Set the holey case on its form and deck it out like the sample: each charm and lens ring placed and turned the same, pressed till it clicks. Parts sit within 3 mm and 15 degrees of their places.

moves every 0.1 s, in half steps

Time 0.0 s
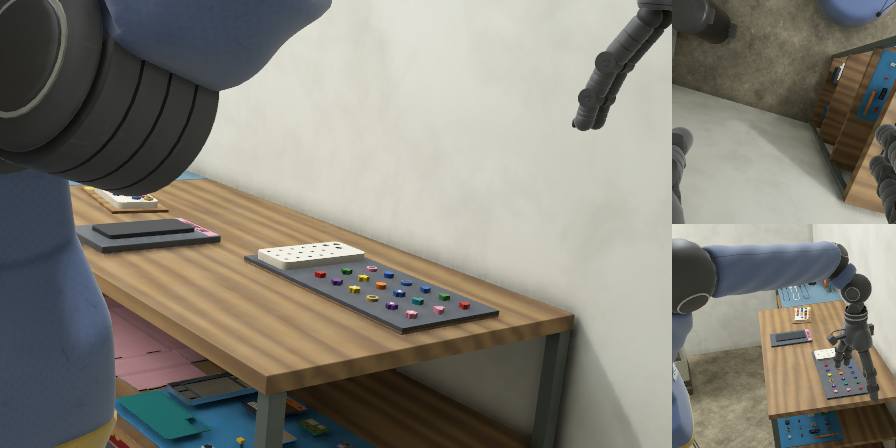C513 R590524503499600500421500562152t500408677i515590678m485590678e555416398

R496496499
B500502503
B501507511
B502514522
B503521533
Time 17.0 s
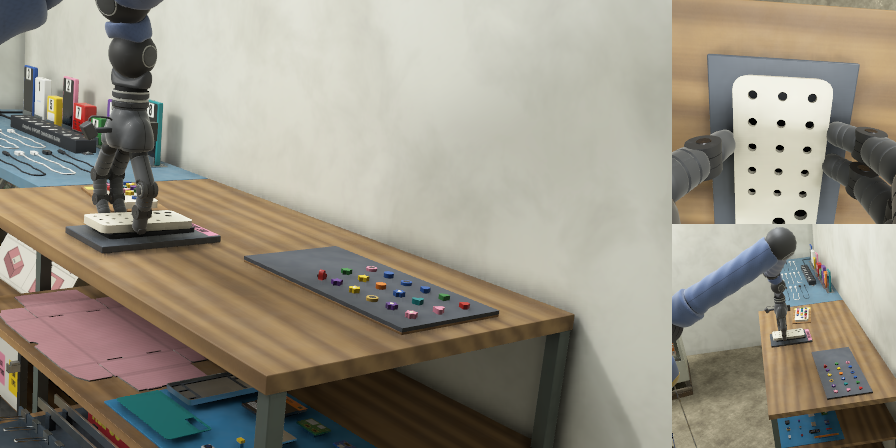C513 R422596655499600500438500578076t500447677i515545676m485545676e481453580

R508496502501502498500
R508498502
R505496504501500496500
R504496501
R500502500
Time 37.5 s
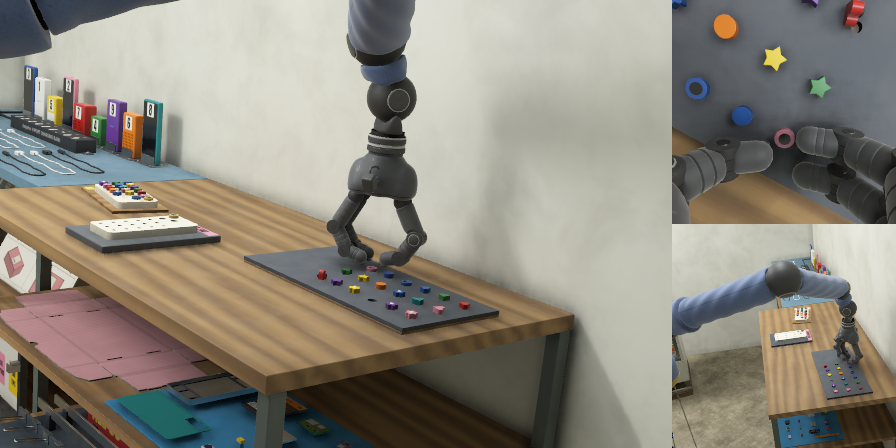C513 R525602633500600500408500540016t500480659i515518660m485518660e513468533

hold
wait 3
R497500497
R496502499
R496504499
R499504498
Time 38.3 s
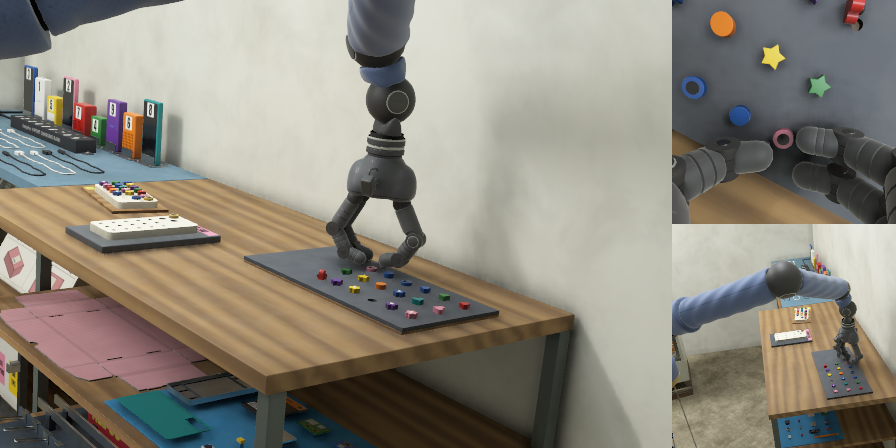C513 R525603633500600500408500540016t500480659i515518660m485518660e513469533

hold
R499500498
hold
hold
hold
Rt500505500i500496501m500495501
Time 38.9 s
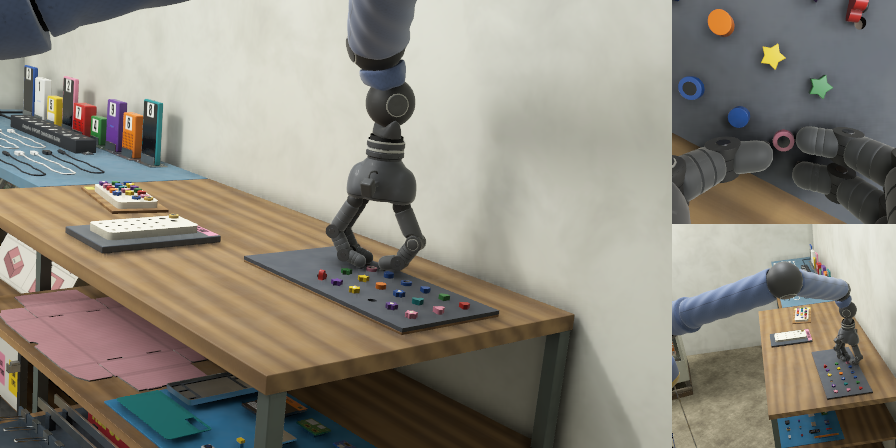C513 R525604633500600500408500540016t500480659i515518660m485518660e513469533

hold
Ri500495500m500495500
Rt500501500i500495500m500494500
Rt500499499i500499499m500494499
Rm500495500
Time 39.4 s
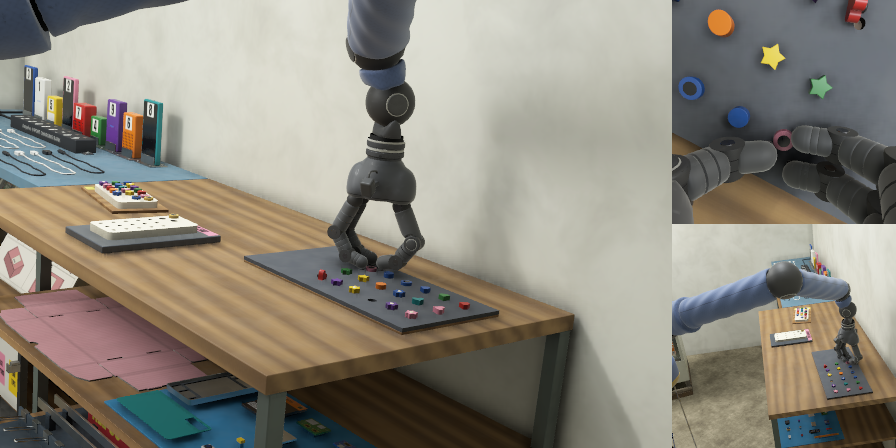C513 R525604633500600500408500540007t500482659i515515661m485509660e513469533

Rt500502498i500498498m500500499
hold
Ri500497499
hold
hold
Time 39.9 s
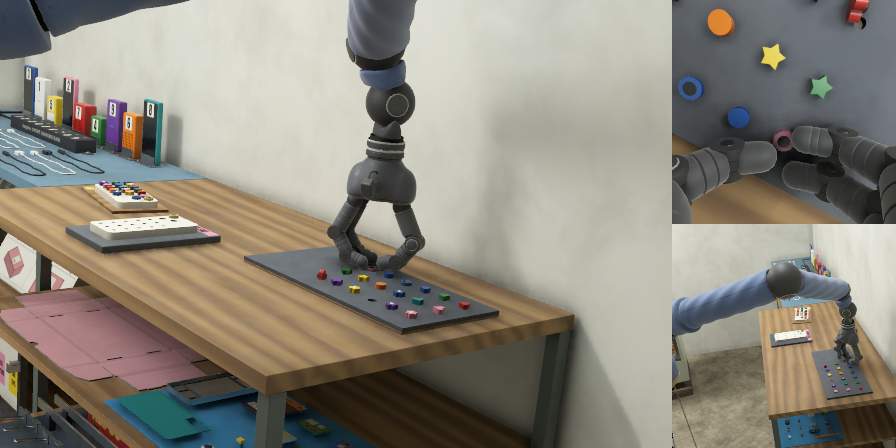C513 R525604633500600500408500540007t500483658i515515660m485510659e513469533

R499478498
R496460499
R485448502
R469448508
R443458519
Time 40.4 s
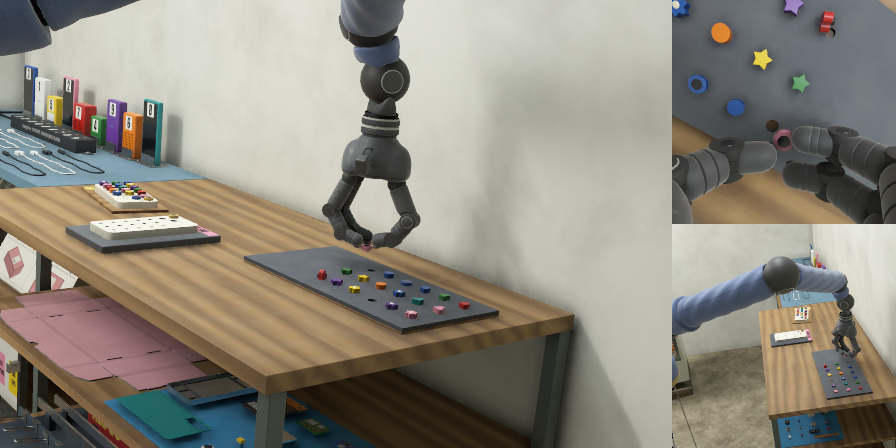C513 R522595634500600500408500540007t500483658i515515660m485510659e512464532

R420470531e488494536
R406484538
R399490540
R395496541
R394496543
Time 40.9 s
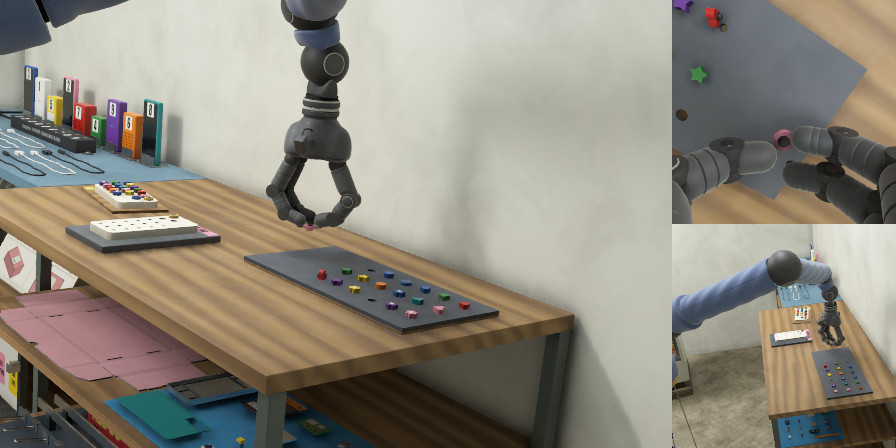C513 R499592645500600500408500540007t500483658i515515660m485510659e508462543

R395496541
R395494541
R395494541
R394496543
R397496541
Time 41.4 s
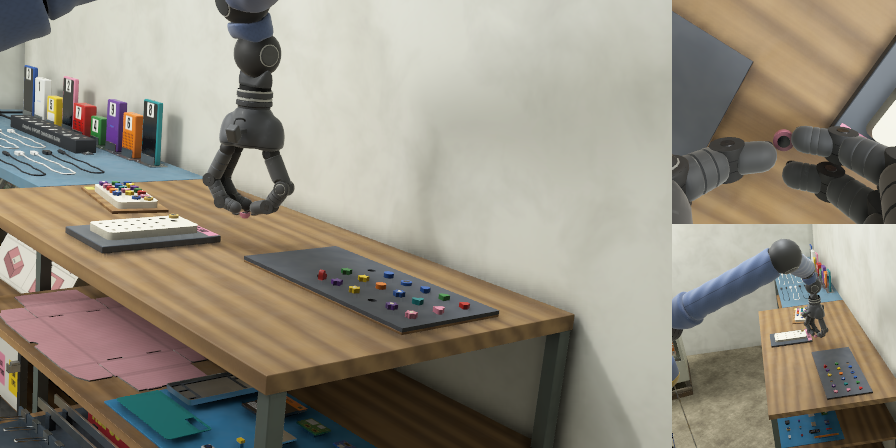C513 R469592658501600500408501540007t500483658i515515660m485510659e498458560

R397496541
R395494541501498502500
R397496541
R407500536
R418506531
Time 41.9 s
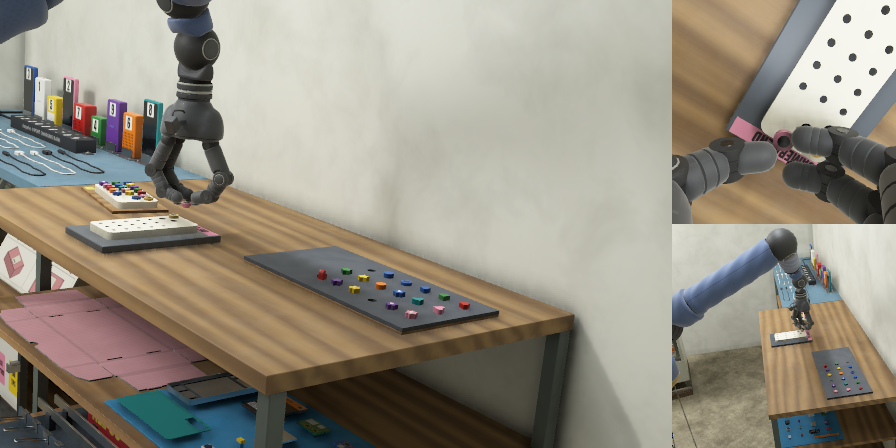C513 R444592669500600499408501539007t500483658i515515660m485510659e484453578

R437510524
R453514518
R474516509
R489516503
R497512497
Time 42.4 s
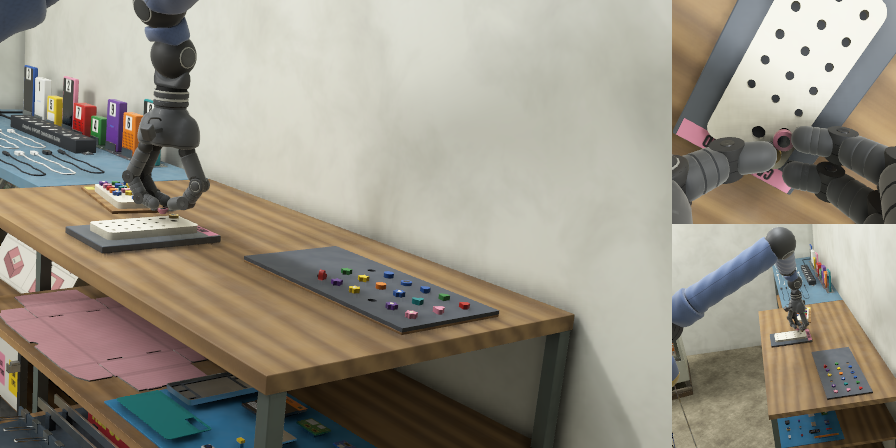C513 R436597673500600500408500539007t500483658i515515660m485510659e477454586

R499506498
hold
hold
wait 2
R498498499
R498500499
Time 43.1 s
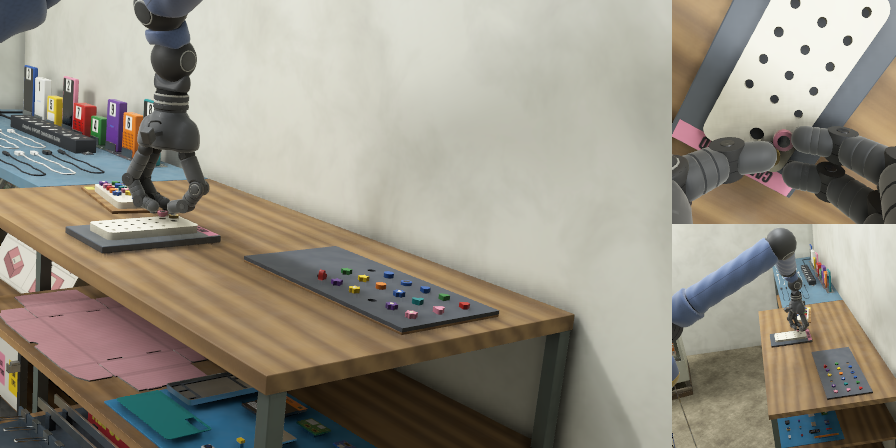C513 R435598673499600500408500539007t500483658i515515660m485510659e477455586

R498502499
R499502498
R499502498
hold
hold
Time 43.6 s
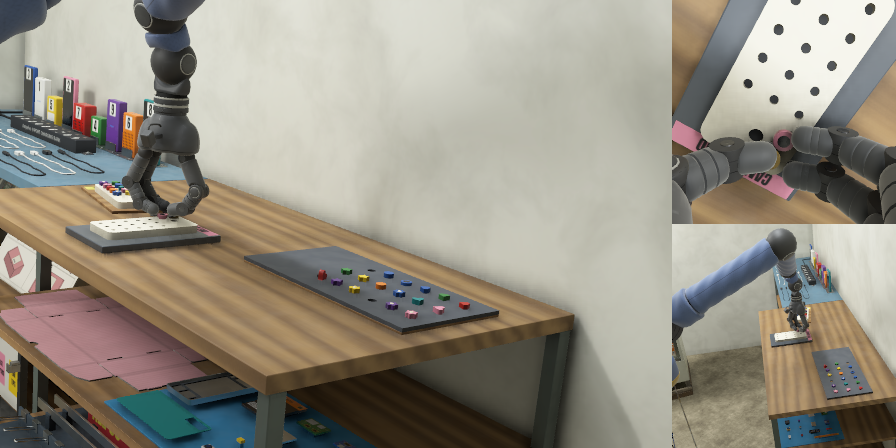C513 R435599673500600500408500539007t500483658i515515660m485510659e477456587

hold
Rt500501500i500498499
Rt500500499i500499500
Rt500498500i500502500m500502500
Rt500497500i500503500m500503500
Rt500496500i500504500m500507500
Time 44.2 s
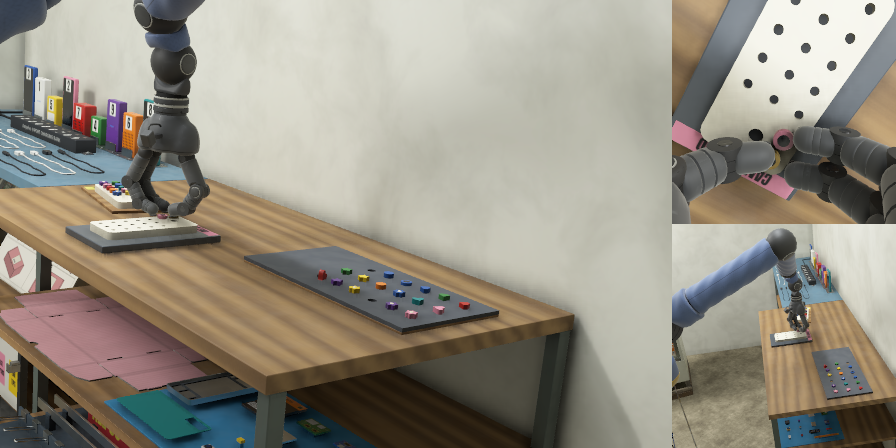C513 R435599673500600500408500539011t500481658i515517661m485512659e477456587

Rt500498500m500507500
hold
Rt500501500
R499492498
R499486498
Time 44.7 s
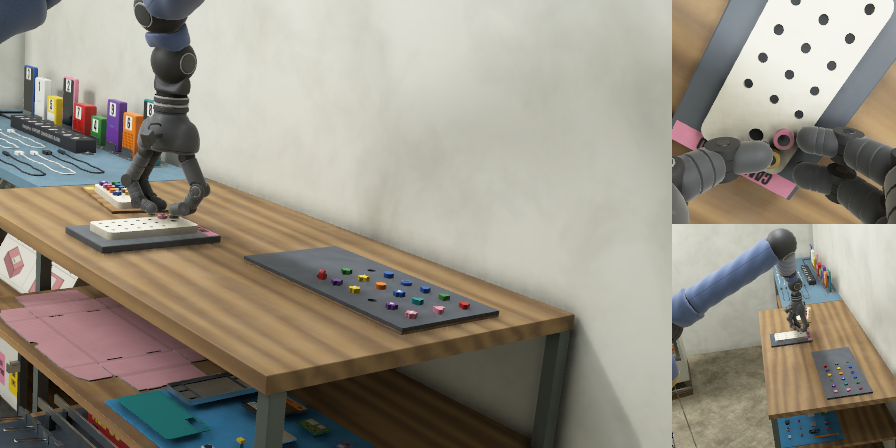C513 R435599673500600500408500539016t500480658i515519661m485518659e477456587

R492484498501500502500
R482486497502500507500
R476492495504500509500
R476496497504500509500
R482504497504500507500
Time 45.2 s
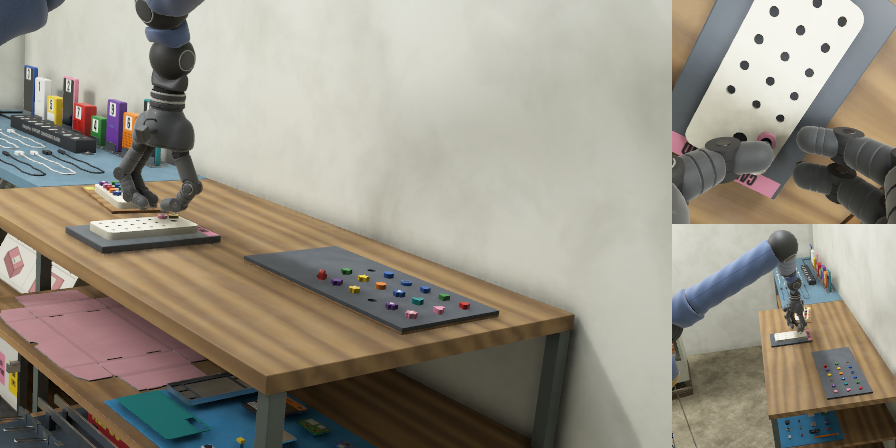C513 R431597673493600503408493539016t500480658i515519661m485518659e480456584

R490510497
R499514498
R498516499
R499520498m500500501
R498524499t500499503
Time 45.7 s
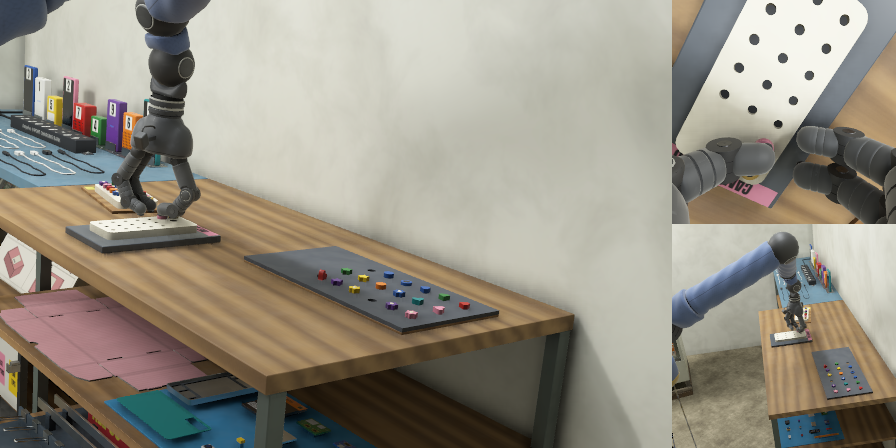C513 R431600673493600503408492539014t500482654i515519661m485518660e481458584

R498522499t500498504
R496520499t500497507
Rt500496508
hold
Rt500495509
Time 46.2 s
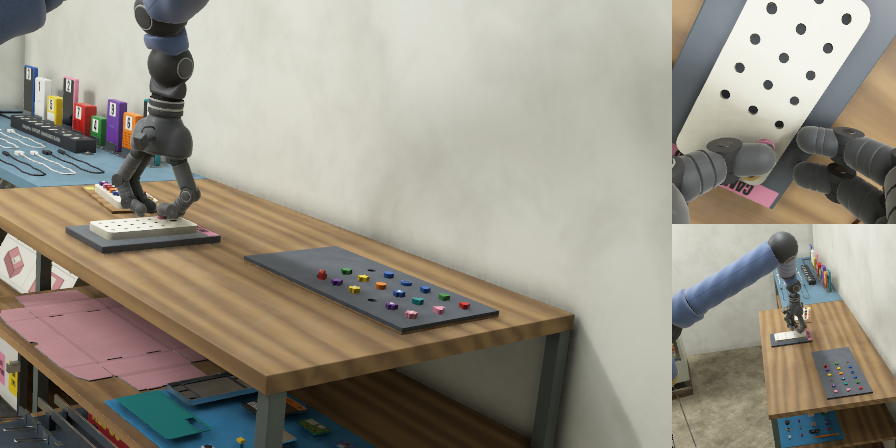C513 R431600673494600503408493539014t500482654i515519661m485518660e480458585

R496516499t500495510
R496510499t500494510
R498496499t500494510
R501478498t500493509
R513466491499502502500
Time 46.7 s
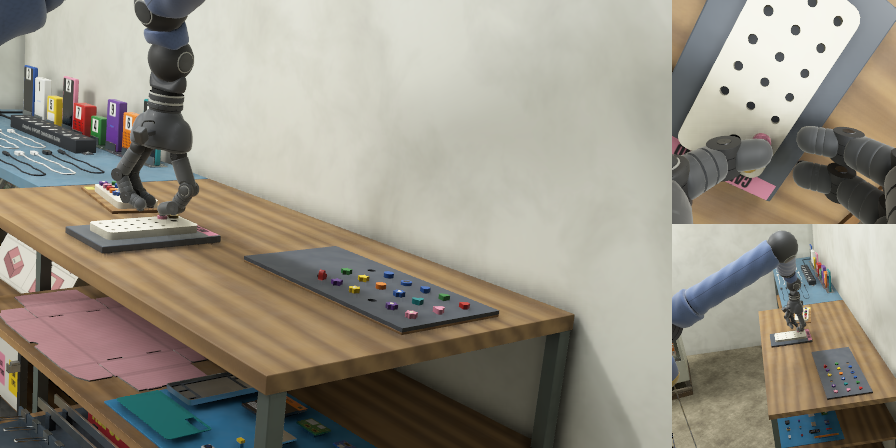C513 R431597673493600503408493539019t500477664i515519661m485518660e480457584

R533460478t500496503
R556462464500504500500t500502496
R577472455t500504494
R591484451501504498500t500504494
R597494451499506498500
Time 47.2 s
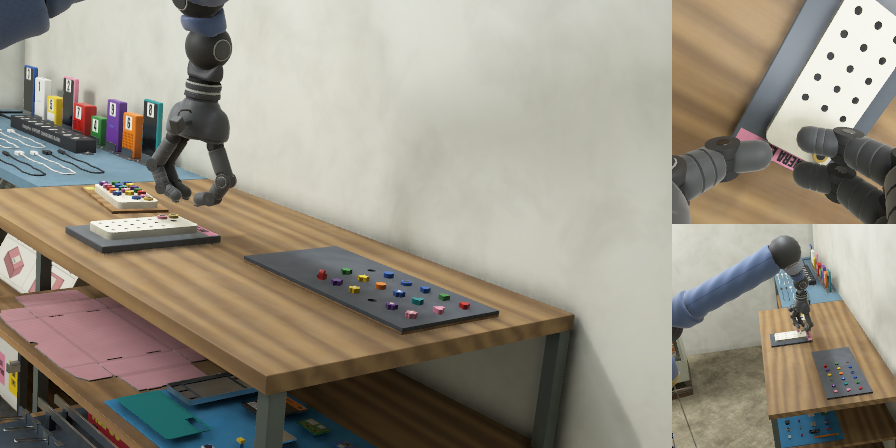C513 R449591663493600504410492542017t500480659i515519661m485518660e492457569

R598498449497508497500
R600498449497508497500
R600496448499508496500
R600496448499508496500
R598498447497506495500e536524440
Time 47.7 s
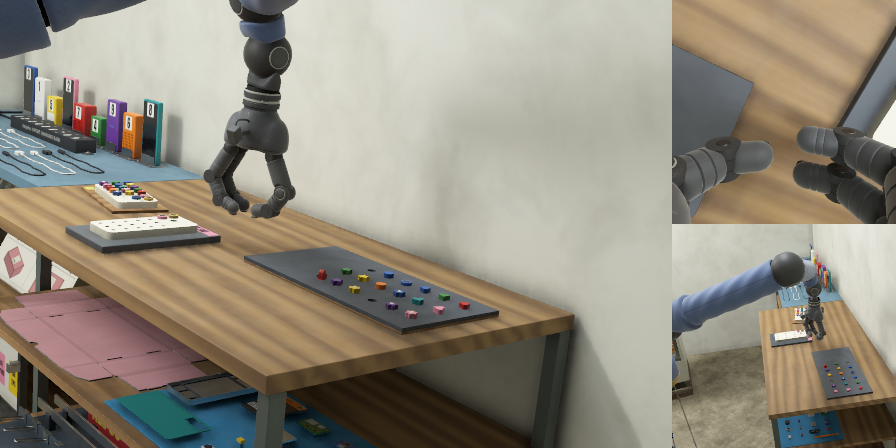C513 R475591650494600503413493548016t500480659i515519661m485518660e507466549

R600498449497506495500e514488450
R602496448497508495500e508478450
R603492446497508495500e513486448
R599496445497508495500e516500451
R600496448499508496500e511494455
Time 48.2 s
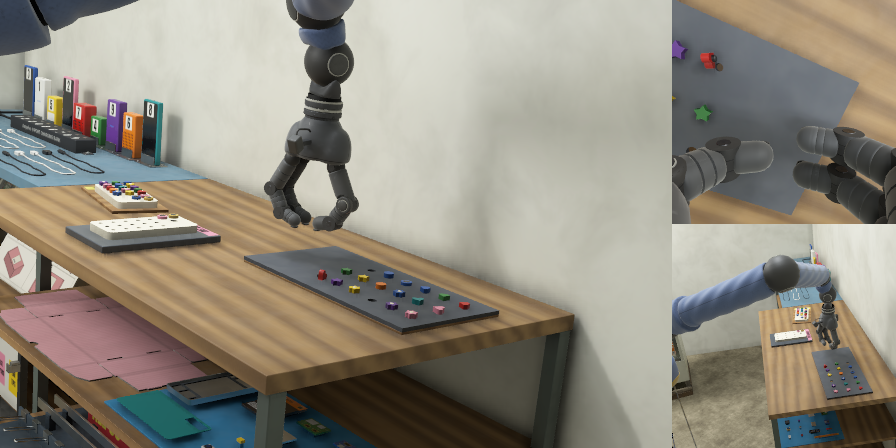C513 R501591636497600502416496554016t500480659i515519661m485518660e511464533

R600498448499508496500e505490460
R600496448499508498500e504488466
R598498449497508497500
R598502449497506495500
R591512451499506496500
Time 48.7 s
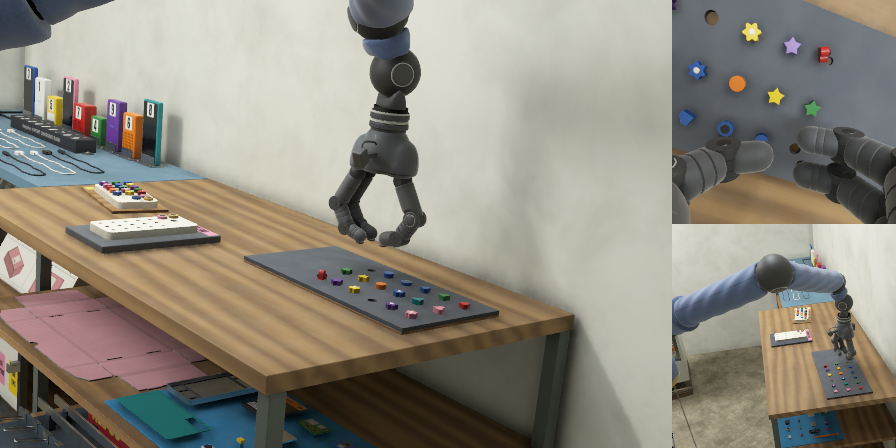C513 R527592623499600500419499559016t500480659i515519661m485518660e512460523

R581524457
R559534467499504498500
R535538479
R517534490499502498500
R505526495501502498500
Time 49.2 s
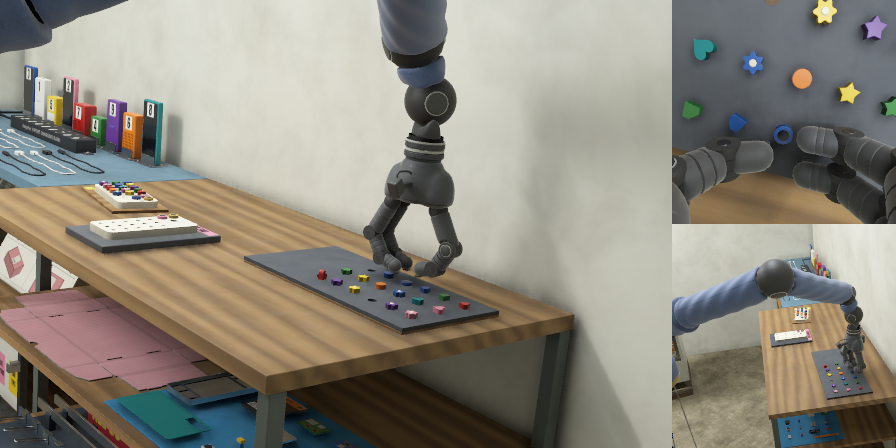C513 R538601617499600500421500561016t500480659i515519661m485518660e514463520

R499516496
R497510497
hold
hold
R499496498
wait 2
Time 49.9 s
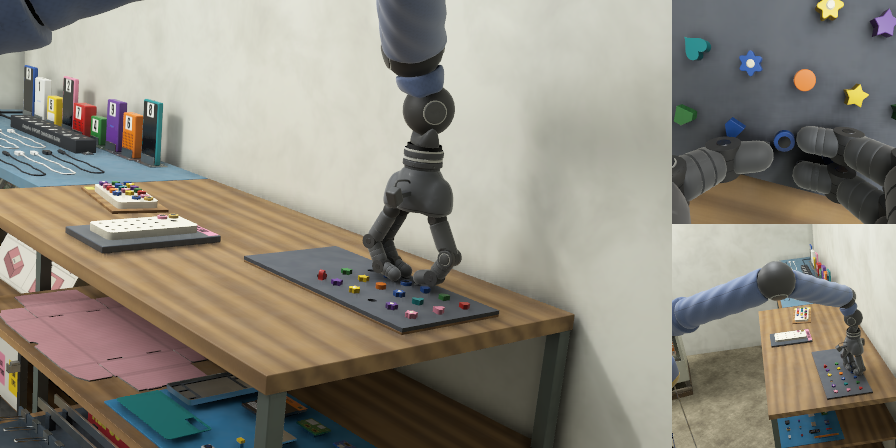C513 R538604617500600500421500562016t500480659i515519661m485518660e514465521

Rt500504500i500494500m500495500
hold
Rt500504500i500494500m500494500
Rt500499500i500499500m500494500
Ri500499499m500494500
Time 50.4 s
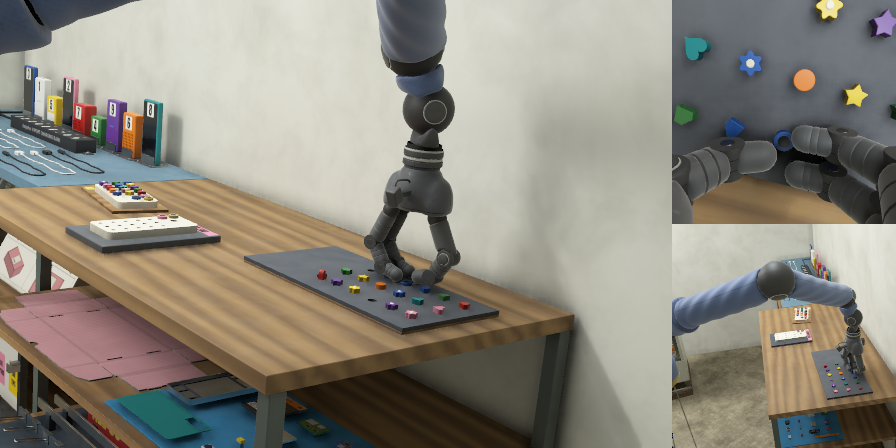C513 R538604617500600500421500562008t500482659i515515661m485511661e514465521

Rt500500499i500498498m500498499
Rt500502499i500497499
Ri500497499
hold
hold
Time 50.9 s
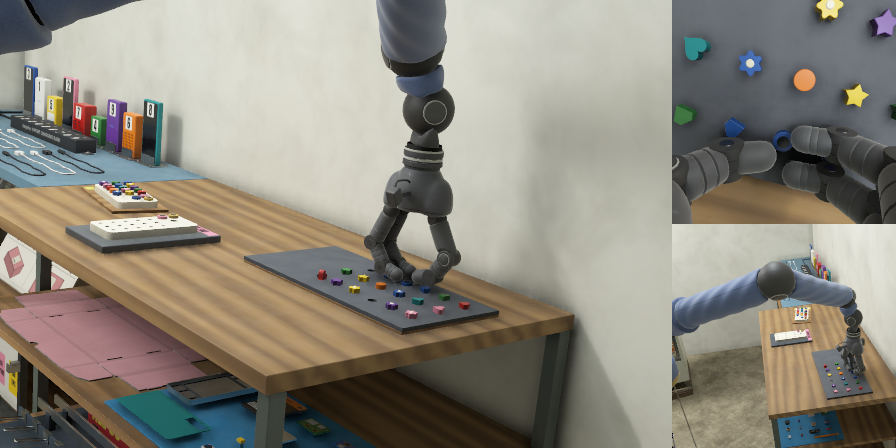C513 R538604617500600500421500562007t500482659i515514661m485510660e514465521

R497478497
R494460498
R484448504
R471452513
R449460527
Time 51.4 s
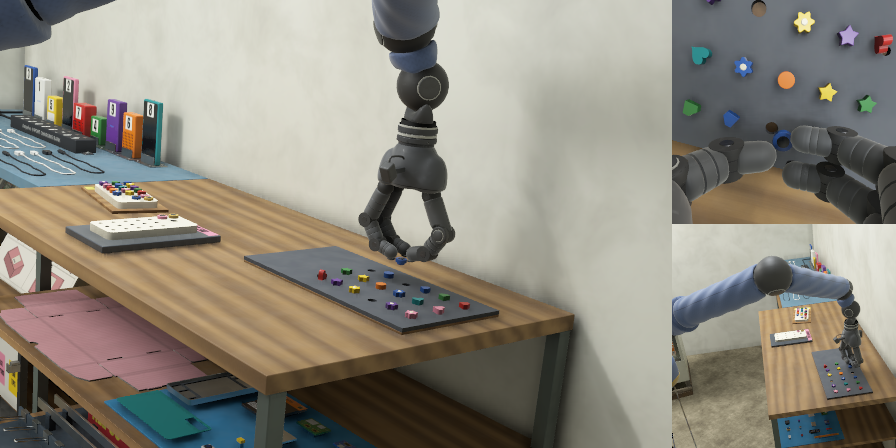C513 R534594619500600500421500562007t500482659i515514661m485510660e513460519

R424470539
R408484545e497514539
R403490549
R398496550
R398496550
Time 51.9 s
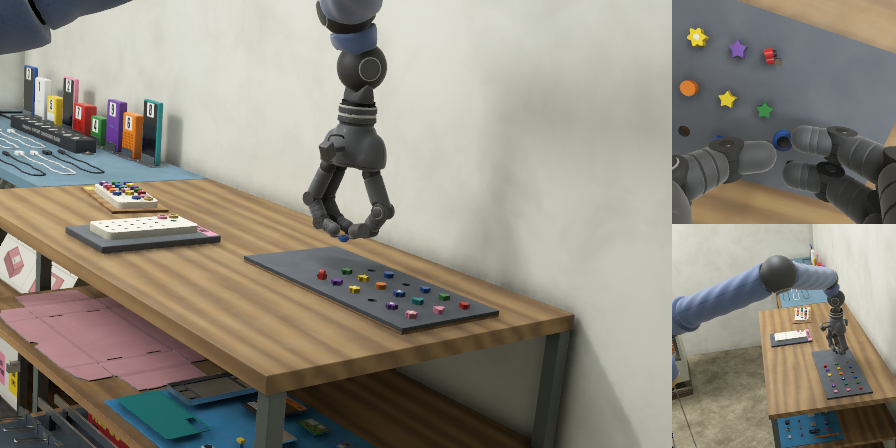C513 R513591631500600500421500562007t500482659i515514661m485510660e512462528

R399498548
R401496549e488516563
R406498546e488520563
R408496545e485516560
R411496543e471492565
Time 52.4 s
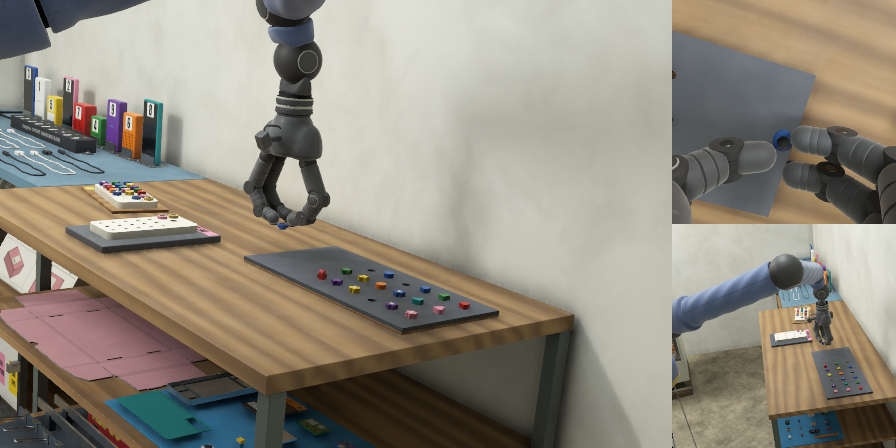C513 R486592645500600500421501562007t500482659i515514661m485510660e509466543

R408494546e456470573
R401494549
R398496550
R400496551
R400496551
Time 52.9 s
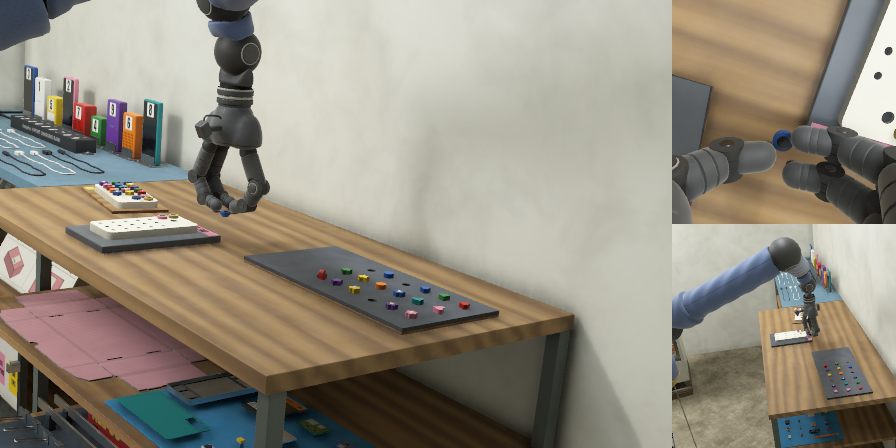C513 R461592659501600499421501562007t500482659i515514661m485510660e496458563

R403498549
R410500545
R427506535
R447510526
R466514515
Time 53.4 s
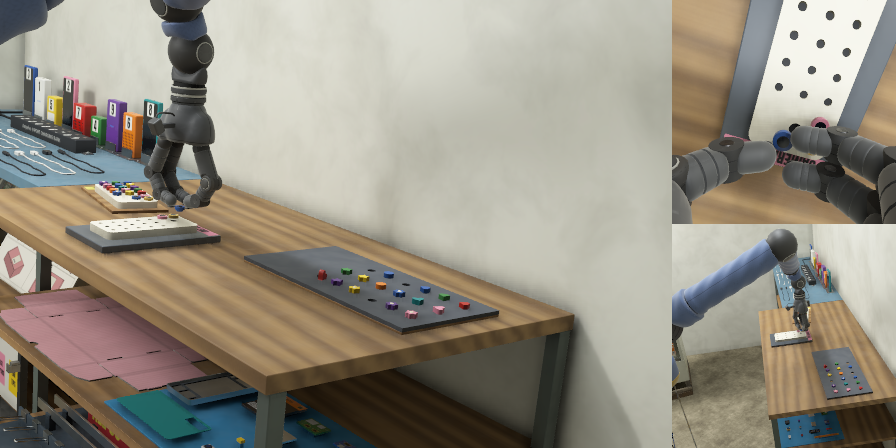C513 R443594669500600500422501562007t500482659i515514661m485510660e483454580

R481516507
R494514500
R499510498
R499504498
hold
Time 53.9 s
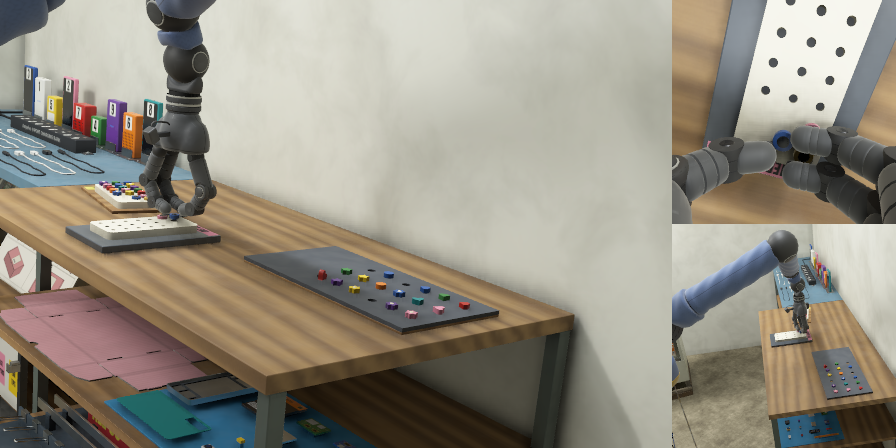C513 R441598670500600500421500562007t500482659i515514661m485510660e482456582

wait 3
R498498499
hold
R498500499
R499502498
hold
